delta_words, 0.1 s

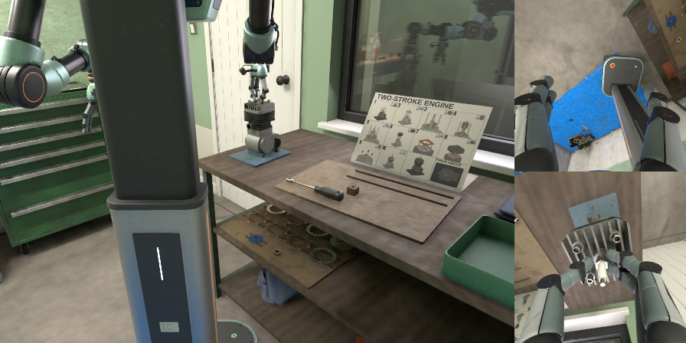R 2 287 1418, 0 100 1, -51 -1 86, 17, tips 0 -18 145, 12 16 147, -12 17 146. L -481 299 1070, 0 100 0, 100 0 -2, 126, tips 0 75 145, 12 -74 147, -12 -74 147. Base. Camera 540, -1 40 92, 100 2 0

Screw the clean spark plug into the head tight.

R right 1 away 1 ccw 29t500501500i500500500m500500500 L right 0 tipaway 0
